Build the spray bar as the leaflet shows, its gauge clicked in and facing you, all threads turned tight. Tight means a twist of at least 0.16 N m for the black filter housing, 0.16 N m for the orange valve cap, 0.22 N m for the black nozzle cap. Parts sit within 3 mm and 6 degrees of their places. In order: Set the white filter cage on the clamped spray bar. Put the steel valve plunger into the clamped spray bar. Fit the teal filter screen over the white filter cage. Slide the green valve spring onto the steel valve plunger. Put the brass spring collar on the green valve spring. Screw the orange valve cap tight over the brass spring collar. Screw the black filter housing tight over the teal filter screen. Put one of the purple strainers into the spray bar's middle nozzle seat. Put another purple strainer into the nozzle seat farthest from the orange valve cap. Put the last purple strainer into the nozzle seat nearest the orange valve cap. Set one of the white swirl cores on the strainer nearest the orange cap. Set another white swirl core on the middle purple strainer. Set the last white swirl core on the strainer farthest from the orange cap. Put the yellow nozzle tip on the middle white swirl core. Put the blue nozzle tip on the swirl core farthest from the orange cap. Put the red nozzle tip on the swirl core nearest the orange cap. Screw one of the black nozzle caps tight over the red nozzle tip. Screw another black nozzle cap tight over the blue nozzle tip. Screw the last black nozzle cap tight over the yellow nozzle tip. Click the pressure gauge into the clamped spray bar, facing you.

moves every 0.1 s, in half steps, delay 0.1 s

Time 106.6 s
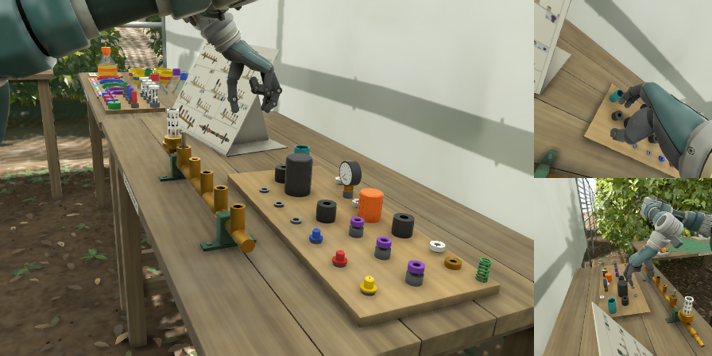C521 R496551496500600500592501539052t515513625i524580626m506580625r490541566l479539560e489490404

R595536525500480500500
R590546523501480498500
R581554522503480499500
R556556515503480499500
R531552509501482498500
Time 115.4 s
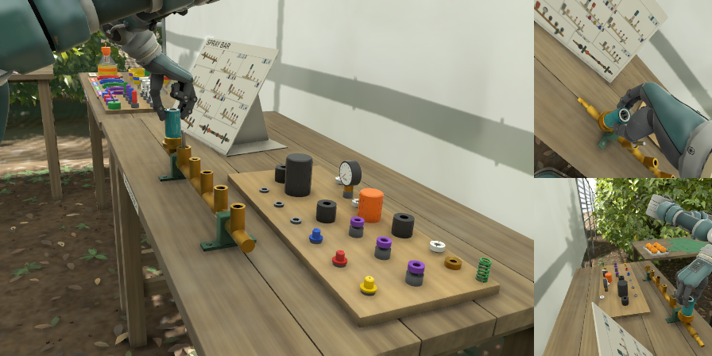C521 R447558506500600500579500561028t515524624i524567625m507567625r490542556l478541551e478487428

hold
hold
hold
hold
R496498500t501506499i500497499m499496499
Rt500502500i500499500m500499500
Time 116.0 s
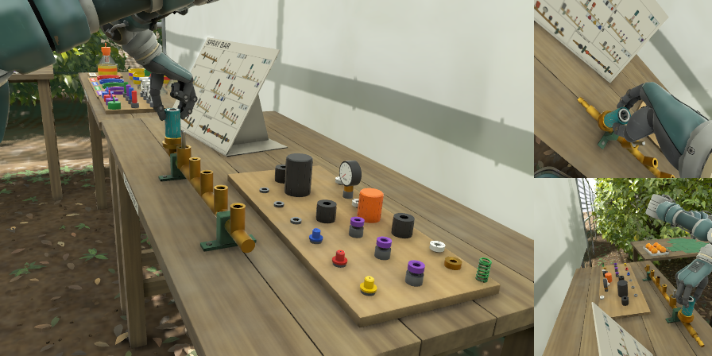C521 R447558506500600500579500561028t516524624i524567625m507567625r490542556l478541551e478487428

Rt500499500i500501500m500501500
R498498499t500499500
R498496499t500498500i500502500m500502500
R498492499t500498500i500503500m500502500
R498476499t500495500i500506500m500506500r500499501l500499501
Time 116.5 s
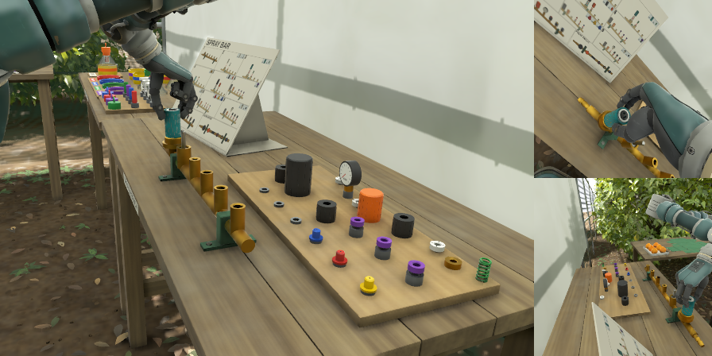C521 R447558506500600500579500561032t516522624i524569625m506570625r490542556l478541551e478487428

R501460496t500497500r500497503l500499504
R523456479500504500500i500504500r500499506l500499503
R547464454500510500500r500499505l501499506
R569476436500512500500l501499504
R579486427500512500500r500500502l501499504
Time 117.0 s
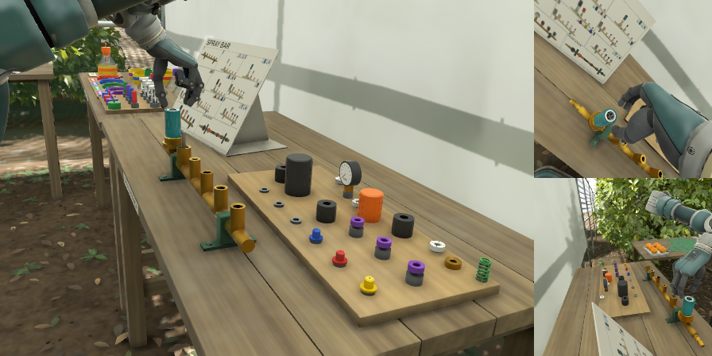C521 R454549500500600500582500557041t515519624i524575625m506575625r490540562l478539557e482482416

R582494424498512499500r500500502
R580498423498512499500r500500502
R579502425498512499500r500500502
R579504427500512500500
R579504427500512500500
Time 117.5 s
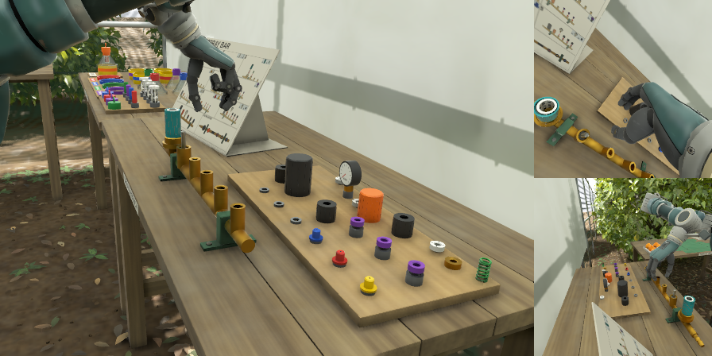C521 R476548481500600500588500548042t515519624i524575625m506575625r490540565l479539560e489485391

R579504425498512499500
R579506425498512499500e499514410
R580506428500512500500
R580506428501514498500
R580508428501514498500
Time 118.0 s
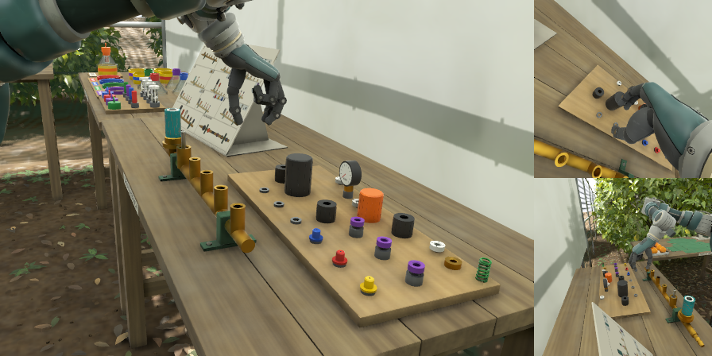C521 R500550460500600500593500537042t515519624i524575625m506575625r490540566l479539560e490489368

R579510427498512499500
R579510427498512499500
R579510427500512500500
R579512425500512500500e482522444
R581514426500512500500e482518451
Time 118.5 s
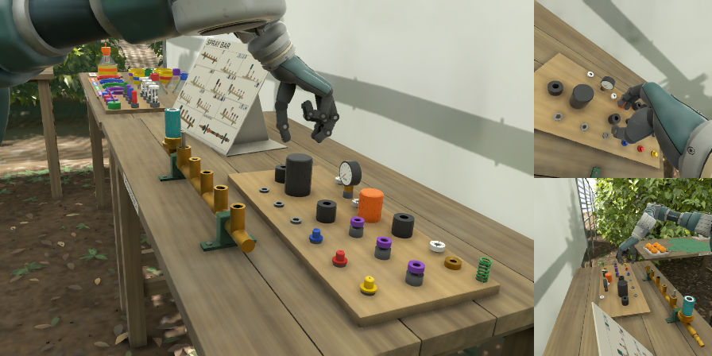C521 R522553441499600500596501527042t515519624i524575625m506575625r490540566l479539560e486496351

R580512428499512497500e484518458
R579514427499512497500e485520465
R579516427501512498500e486516469
R579516427500512500500e491520478
R579518427500512500500e494518483
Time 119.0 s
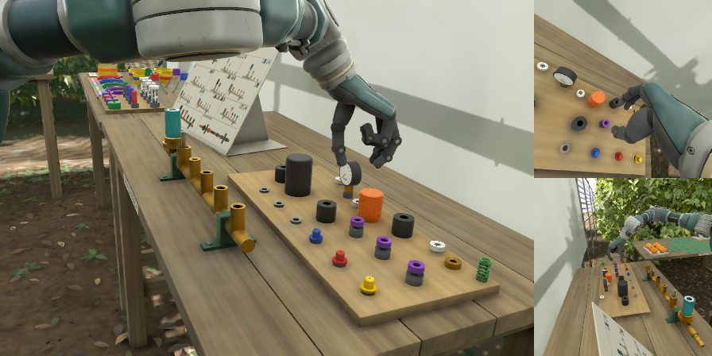C521 R542557424500600500598500518042t515519624i524575625m506575625r490540566l479539560e483500342

R578520429501512498500
R578522429499512497500
R578524429499512497500
R577528431500514500500
R575536430501514498500
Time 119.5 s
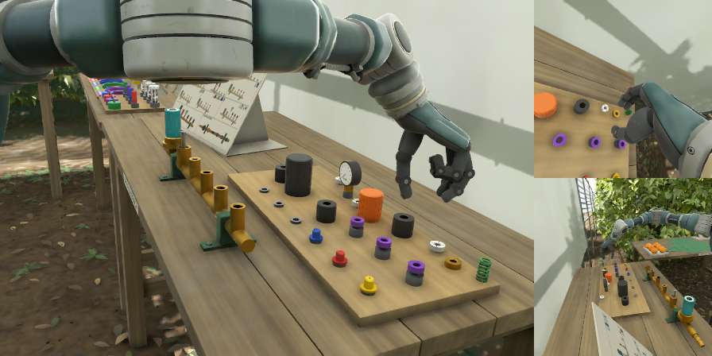C521 R563563405500600500600500507042t515519624i524575625m506575625r490540566l479539560e483504341

R571540437499512497500
R553544449499512497500
R531542469500512500500
R512534485
R501520496499504497500
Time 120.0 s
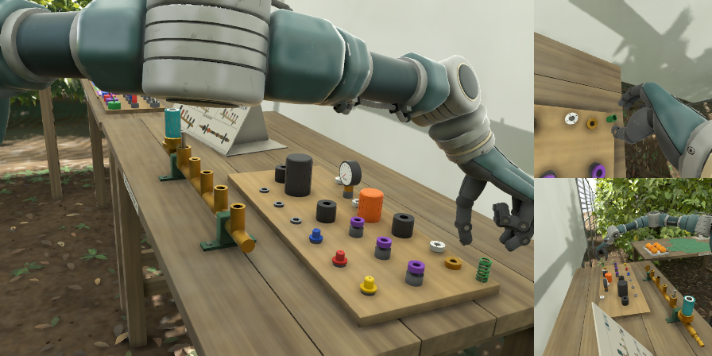C521 R578575392499600500600501496042t515519624i524575625m506575625r490540566l479539560e486509346

R497508501
hold
hold
hold
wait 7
R495502502t500505500i500495500m500495500e502496505
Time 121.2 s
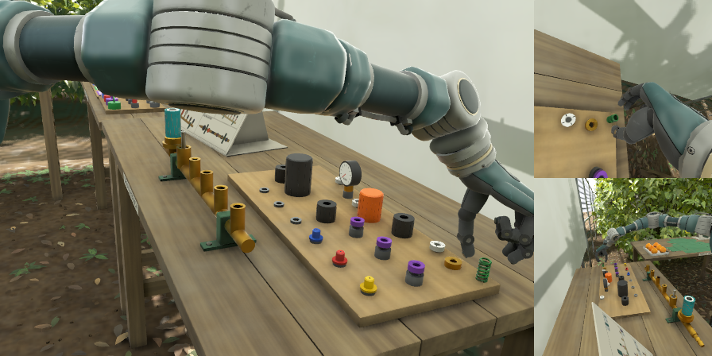C521 R578576392500600500600500495042t515519624i524575625m506575625r490540566l479539560e486510346

R492510504
R492514504t499505500i500495500m500495500
R492518504t499504500i500495500m500495500
R495514502t500504500i500495500m500495500
R495512502t500504500i500495500m500495500
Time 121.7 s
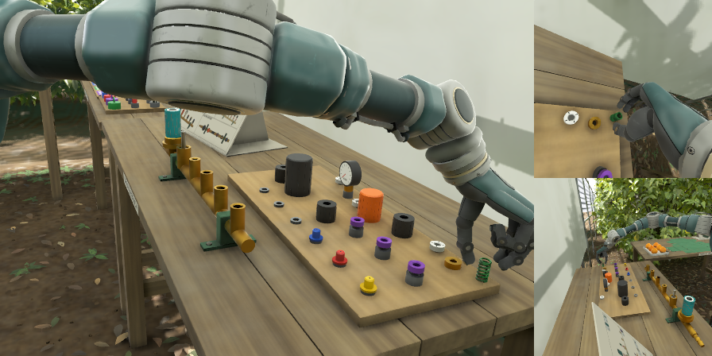C521 R578580393500600500600500495026t515526624i524567625m506567625r490540566l479539560e486510346

R496508500t500504500i500495500m500495500
Rt500504500i500495500m500495500
R497500501t500504500i500495500m500495500
Rt500504500i500495500m500495500
Rt500504500i500495500m500495500
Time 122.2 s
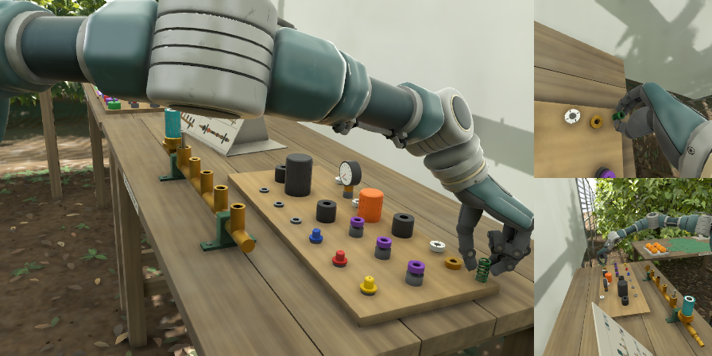C521 R578581393500600500600500495013t515532624i524559626m506559625r490540566l479539560e486510347

Rt500505500i500494500m500495500
Rt500502499i499499499m500499499
Rt500507498i499498499m500498498r500500499l500500499
Rt501509497m500497498r500500497l500500497
Ri499496499l501500497
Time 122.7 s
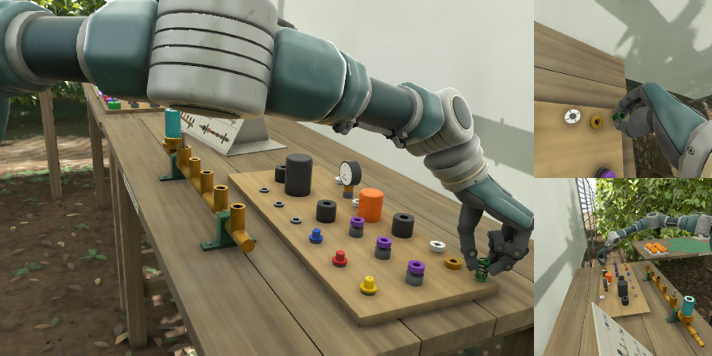C521 R578581393500600500600500495009t515533624i524558626m507558625r490540564l479539558e486510347

Rm499496498r500500497
Rm499495498r500500497l501501497
R496496500
R496484500r500500497l500500498
R492470505t500507498r500501498l500501498
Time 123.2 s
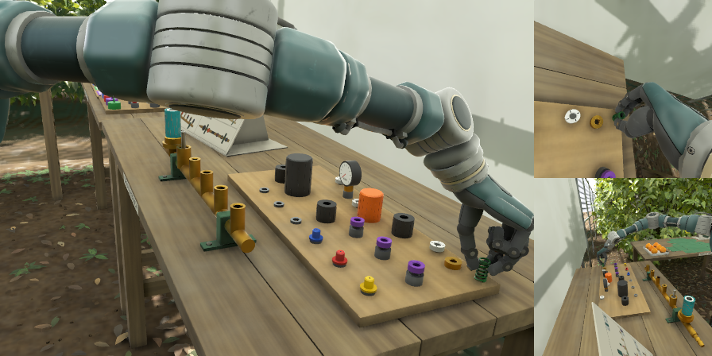C521 R577580393500600500600500495009t515533624i524557626m506557625r490540560l479540554e486510346

R477454517
R458446531500498500500
R438444547r499501499l500501499
R422448561
R413456568
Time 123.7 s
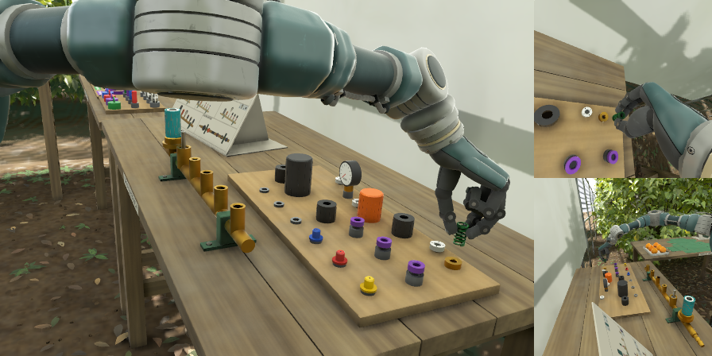C521 R566568402501600500600499496009t515533624i524557626m506557625r490541558l479541552e483505342

R410462571e497480501
R410468571e500478506
R409468573499498502500e505480515
R407472572e508480520
R407474572
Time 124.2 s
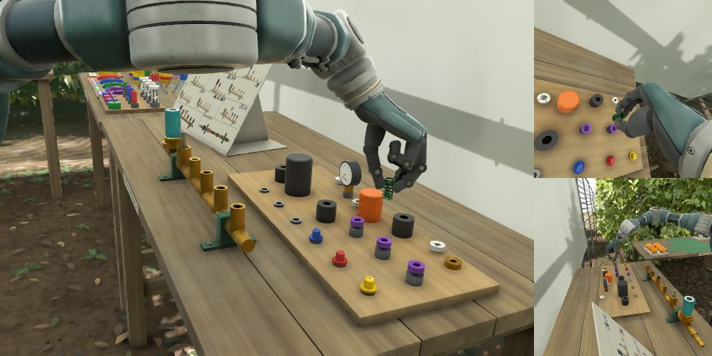C521 R543559419500600500600500497009t515533624i524557626m506557625r490541558l478541552e484500344

R407478572
R409478573500498500500
R408480575
R406482574e518472556
R407482572e517470564
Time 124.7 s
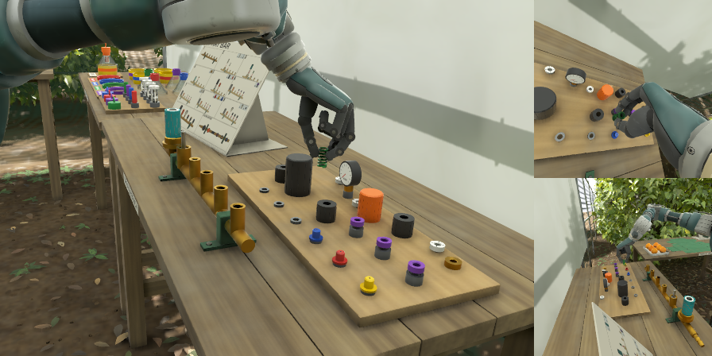C521 R519554438501600500600499497009t515533624i524557626m506557625r490541558l478541552e488494355

R407484572e516472572
R407486572e513472580
R406486574500498500500e510474587
R406488574t499507498m500497499r500501499
R407490572
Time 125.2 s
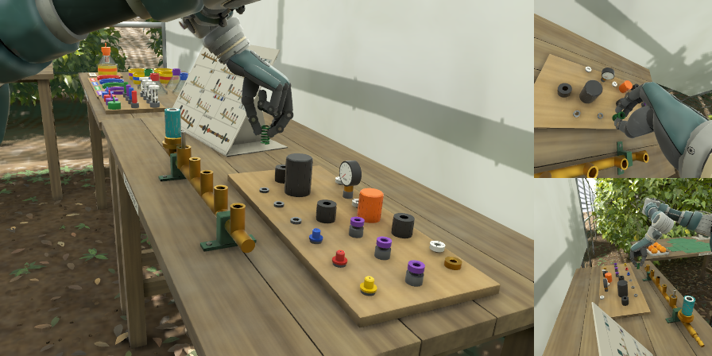C521 R494551456501600500600499498009t515533624i524557626m506557625r490542558l478541552e490487377

R409490573
R409492573
R406496574500498500500
R406498574e473482607
R412502570e458466602
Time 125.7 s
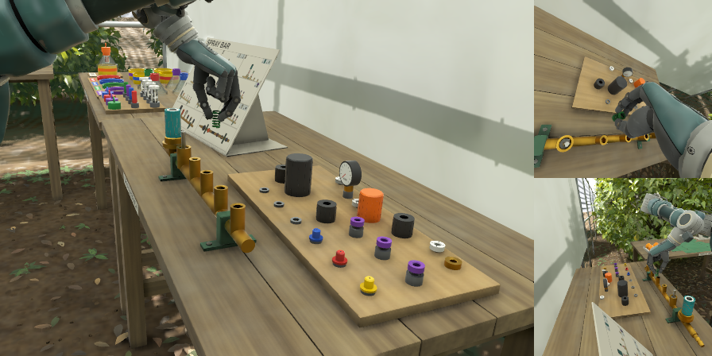C521 R470549474500600500600500499009t514533624i524557626m506558626r490542557l478541552e486483405

R419506562e456470590
R438512547500498500500e468492569
R456518533e479506550
R478518518
R491516507t501506498m500496498
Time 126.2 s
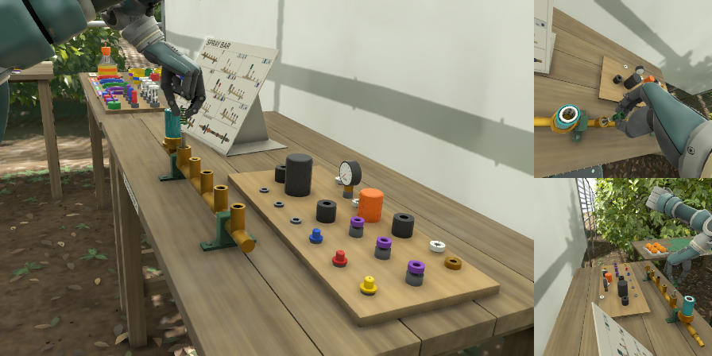C521 R456553485500600499600500500009t514533624i524557626m506558626r490542557l478541552e478480422

hold
hold
hold
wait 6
R498502499
hold
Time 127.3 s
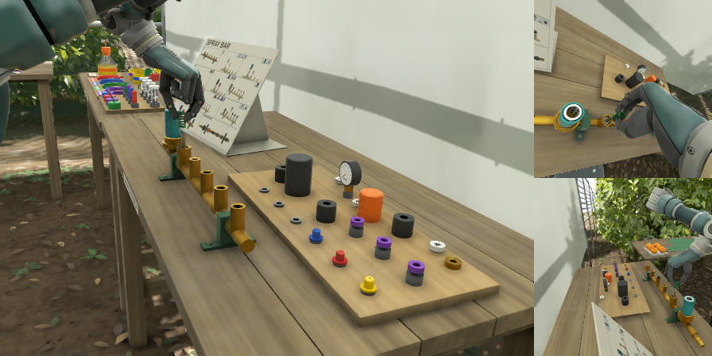C521 R456554485500600500600500500009t514533624i524557626m506557625r490542557l478541552e478480422

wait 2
R498500499
R498502499
R500506500
R499506502
R499506502
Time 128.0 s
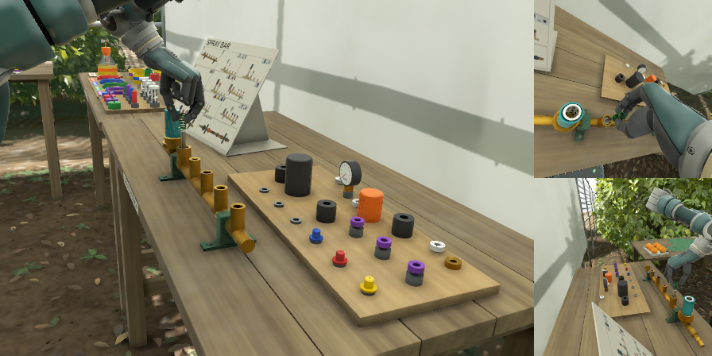C521 R457555485500600500600500500009t514533624i524557626m506557625r490542557l478541552e478481422

R497508501t502507499i499496499
R498512499
R498512499
R498512499
R496512500t500505498i499497498m500498499r500500501
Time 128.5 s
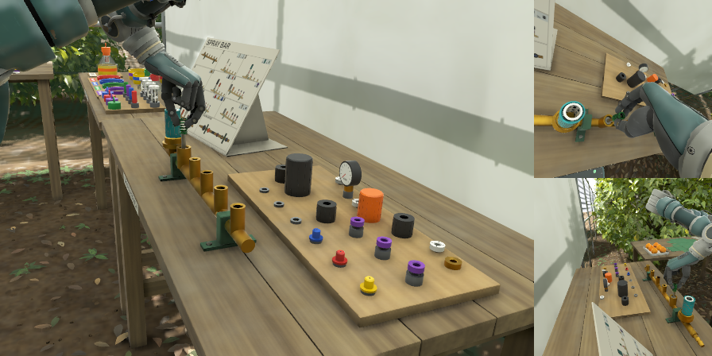C521 R457558485500600500600500500009t515533625i524557626m506557625r490542557l478541552e479483423

R496512500l500499501
R497510501t500505499r500500502
R498510499i500497499l500499501
R498510499
R498512499
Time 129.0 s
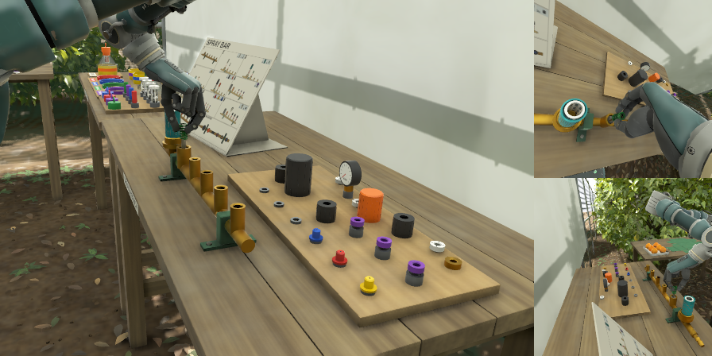C521 R457561485500600500600500500010t515532625i524557625m506557625r490542559l478540553e479484424

R497512501
R497512501
R497512501
R496512499
R496510499
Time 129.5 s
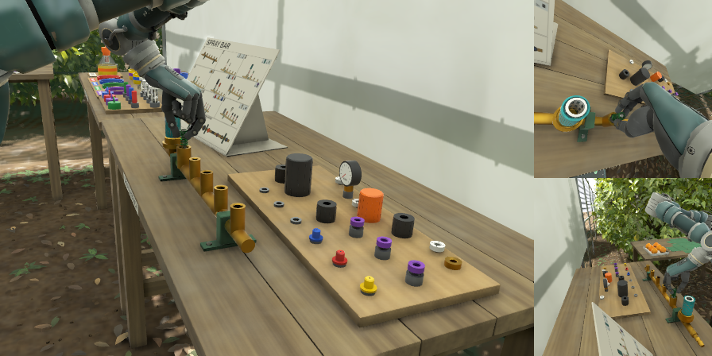C521 R457564485500600500600500500009t515533625i524557625m506557625r490542559l478540553e479486425

R498510499
R497510501
R497508501
hold
R498504499t500506498m500497499
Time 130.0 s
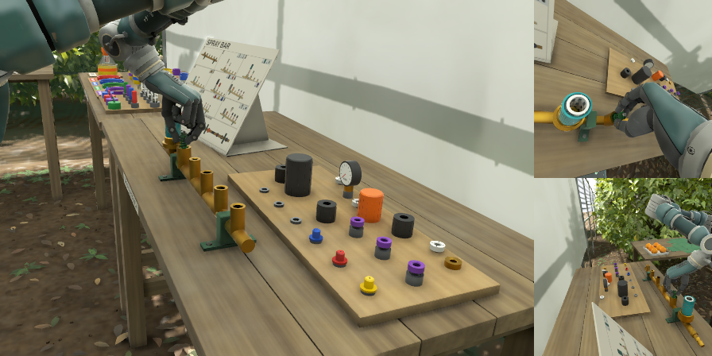C521 R456566485500600500600500500009t515533625i524556625m506557625r490542559l478540553e479487426

R498500499t500508498i499497499r500500499l501501500
Rl501501499
Rt500507498
R497500501m500496499r500500499
hold
hold
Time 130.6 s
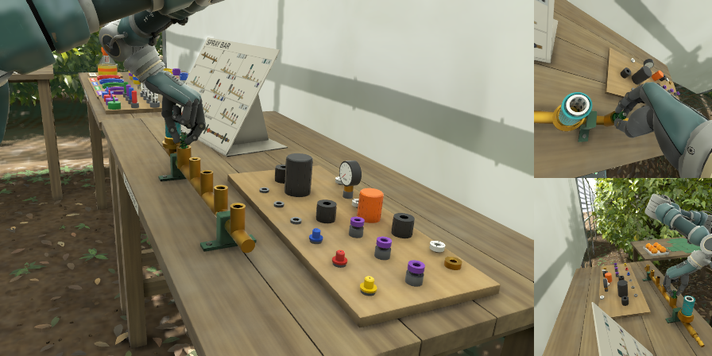C521 R457566485500600500600500500009t515533624i524556625m506557625r490542558l479541552e479487426

R498498499t500504499i500498500m500498499
Rt500501500i500499500m500500499
Rt500499500i500501500m500501500
R496498500t500498500i500502500m500502500
R496496500t500498500i500503500m500502500
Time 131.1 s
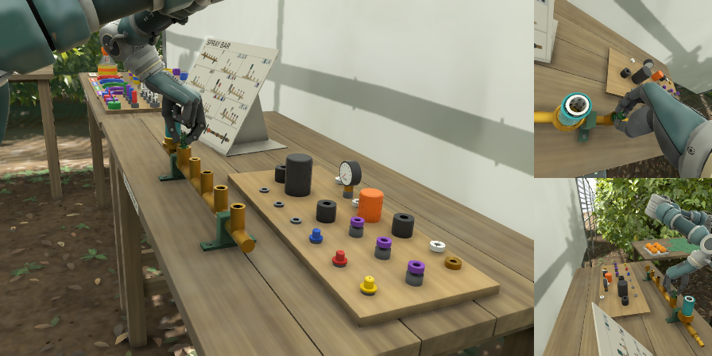C521 R457566485500600500600500500012t515531625i524558625m506559625r490542558l479541552e479487425

R497494501t500498500i500503500m500503500
R498484499t500496500i500507500m500507500r500500502l500499502
R501474498r500500504
R507462492l500499505
R517458483r500500503
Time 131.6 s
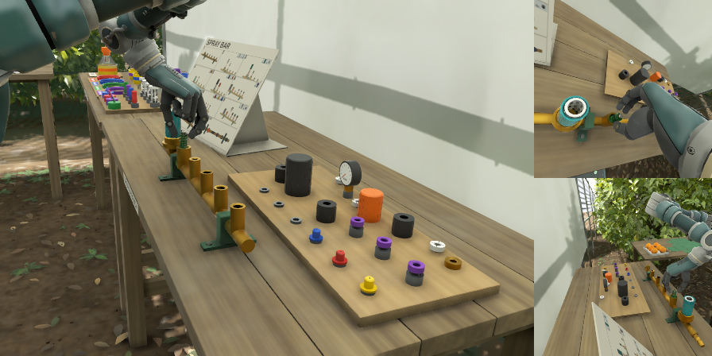C521 R457561485500600500600500500024t515527625i524565625m506566625r490542561l478540555e479484423

R529470474l500499504
R536488471r500500502l500500502
R531504475
R519508484r500500502l501500501
R507508492500500500500r500499501
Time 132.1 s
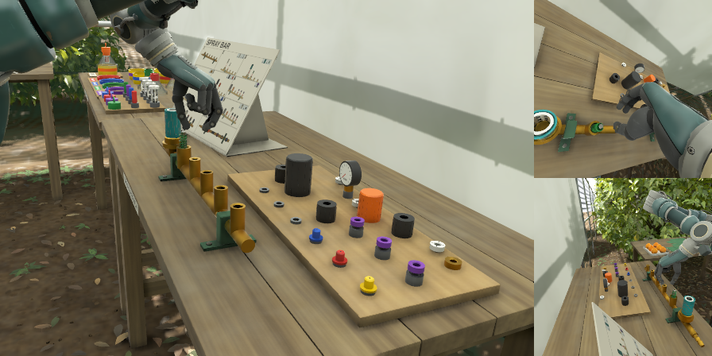C521 R465558479500600500600500500024t515527625i524566625m506567625r490542564l478539559e483482414

Rr500499501
Rr500499501
hold
Ri499501500
Rt500496501i499507502m500496498
Rt500485502i497519503m499484486
Rt500471500i494530500m499479469
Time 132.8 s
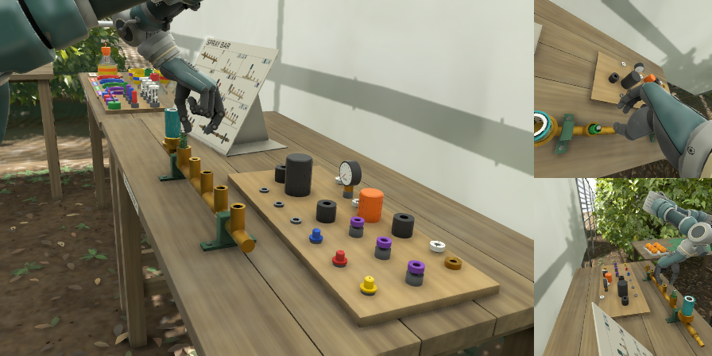C521 R466558478500600500600500500031t515521626i523575628m506559621r490541566l479539560e483483413

Rt500468497i493530496m500482460
Rt501476497i495520496m501494467
Ri497509497
Rm500501493
hold
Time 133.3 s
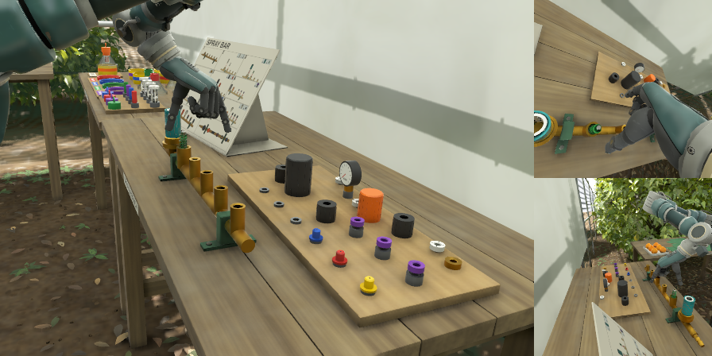C521 R466558478500600500600500500072t515488623i515605623m506544575r490541566l479539560e483483413

Rm500500499
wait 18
R512500490t499508501i500490502
R531500475t500513501i500484501
R555500456500502500500t500514500i500484495
R570500445t500512495i500487488
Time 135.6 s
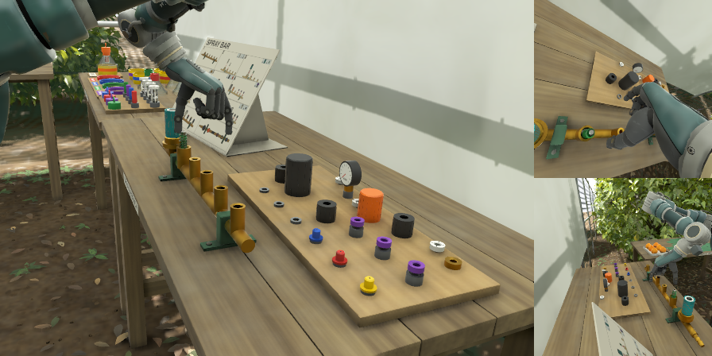C521 R472558474500600500600500500051t515500624i515589623m506544575r490541566l479539560e486483406

R579502438500502500500t500512488i501488484
R582502435t500511484i501489489
R585502433500502500500t501509488i501491495
R585504433t500507494i500498499
R584506435t500503498i500497500e498514408
